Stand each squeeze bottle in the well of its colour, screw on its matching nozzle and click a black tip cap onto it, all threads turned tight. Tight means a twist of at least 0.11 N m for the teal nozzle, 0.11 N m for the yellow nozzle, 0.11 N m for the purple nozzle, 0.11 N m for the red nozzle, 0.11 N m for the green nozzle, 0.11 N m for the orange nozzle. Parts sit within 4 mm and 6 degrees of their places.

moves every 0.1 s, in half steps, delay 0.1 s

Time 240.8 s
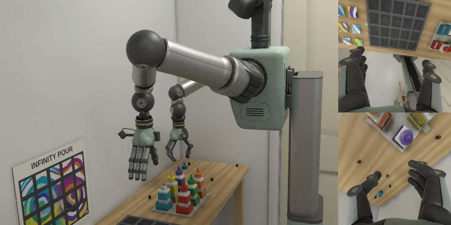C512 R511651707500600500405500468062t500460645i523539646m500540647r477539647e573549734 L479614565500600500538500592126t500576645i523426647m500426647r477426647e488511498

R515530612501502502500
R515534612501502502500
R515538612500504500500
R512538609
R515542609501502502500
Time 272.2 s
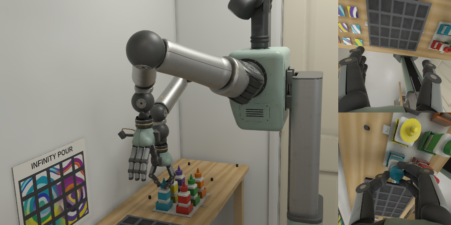C512 R489660642500600500596500472026t500482644i523514644m500526647r477514644e525549693 L479615565500600500538500592126t500576645i523426647m500426647r477426647e489512498

R504500505502606499500
R505500503502602499500
R505500503500602500500t500512496i500498500m500480495r500499500e508526506
R505498503501604502500e507512508
R507498502500604500500
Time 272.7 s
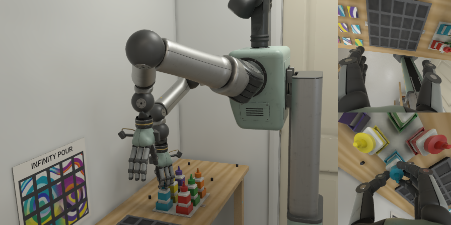C512 R489661643500600500531500405026t500482644i523513645m500526648r477512644e527555696 L479615565500600500538500592126t500576645i523426647m500426647r477426647e488511498

R506498500500600500500
R504500502502588499500
R504500502502570499500
R506500500500554500500t500511496m500481494
R504498499500546500500t500509498i500501500m500482495r500501501e500506497
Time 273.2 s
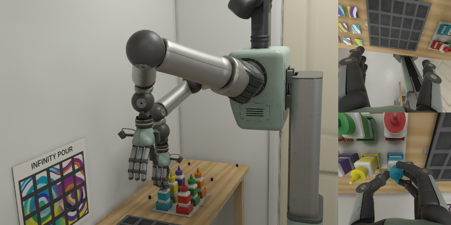C512 R490661643500600500454500411026t500481644i523512645m500525648r477512644e530561697 L479615565500600500538500592126t500576645i523426647m500426647r477426647e488511498

R504498499500544500500e496494495
R503500500500544500500t500509497
R503500500500542500500t500511496i500499500e497500497
R504500502500540500500t500513495r500499499e493488495
R503498500500532500500t500514495i500498499m500482494r500498499
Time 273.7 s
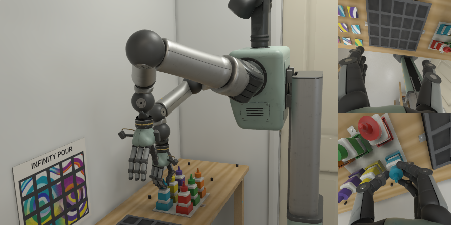C512 R490661643500600500422500437026t500481645i523513645m500524648r477513645e529560697 L479615565500600500538500592126t500576645i523426647m500426647r477426647e488511498

R503498500500520500500i500498499
R504498499500514500500i500498499m500481494r500498499
R503498500500514500500t500514495m500480494
R503498500500498500500
hold
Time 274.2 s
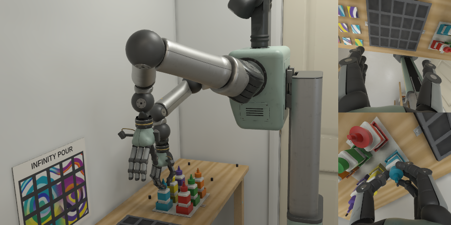C512 R490661642500600500413500451025t500481645i523511644m500524648r477510644e529560697 L479615565500600500538500592126t500576645i523426647m500426647r477426647e488511498

hold
hold
hold
R501498502500504500500t500512496m500483495
Rt500505498m500493498
Rt500499500i500501500m500500501
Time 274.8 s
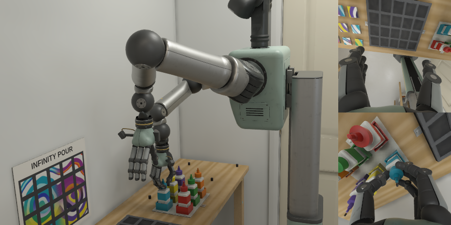C512 R490661642500600500414500449026t500481645i523511644m500525648r477510644e529560697 L479615565500600500538500592126t500576645i523426647m500426647r477426647e488511498

R503498500500498500500m500501500r500501500
R502498499t500499500i500502500r500502500
Rt500499500m500500499
R500498500t500498500i500503500m500502499r500503500
Rt500493500i500508501m500505499r500508501
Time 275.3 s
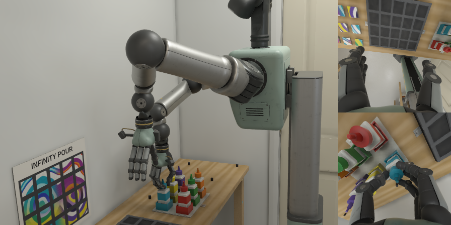C512 R490661642500600500415500448030t500479645i523513644m500527648r477512644e529560696 L479615565500600500538500592126t500576645i523426647m500426647r477426647e488511498

R501496502t500490500i500513502m500507499r500514502
R504490502t500488500i500516502m500508499r500517502
R504472502t500488500i500516502m500509500r500517502
R503450500t500488500i500515501m500510500r500515501e493458504
R504430502i500511501m500507500r500511501e489432502
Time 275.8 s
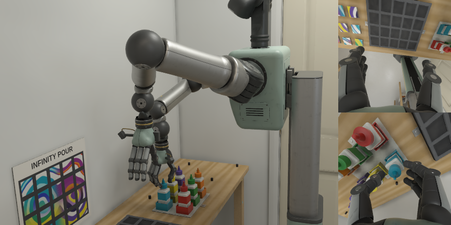C512 R490655642500600500415500448055t500465645i523532647m500538647r477532646e529556697 L479615565500600500538500592126t500576645i523426647m500426647r477426647e488511498

R505420503i500507500m500503500e489416502
R505432503m500499500e495434504
R505448503e497450500 Le498502504
R504472502e499470498
R504492502
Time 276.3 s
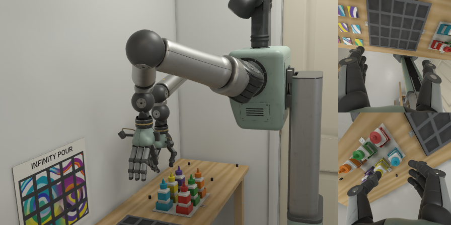C512 R490640642500600500415500448062t500460645i523539647m500540647r477539647e528539699 L479615565500600500538500592126t500576645i523426647m500426647r477426647e488511498

hold
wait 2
Rt500499500r500501500
Rt500494501i500509501m500504501r500510501
Rt500485503i500526500m500515502r500527500
Rt500472502i500543495m500527501r500546493
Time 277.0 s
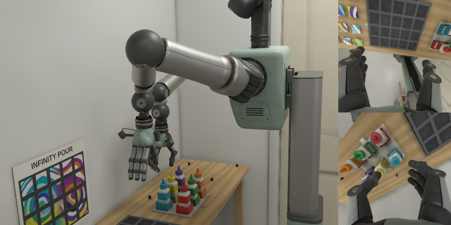C512 R490640642500600500415500448066t500458646i523543647m500542648r477543648e528539699 L479615565500600500538500592126t500576645i523426647m500426647r477426647e488511498

Rt500470499i500548487m500529499r500551484
Rt500477497i500537485m500521497r500532488
Rt500488497i500519489r500517490
Rt500493498i500511492r500509493
Rt500496499i500507494r500508493
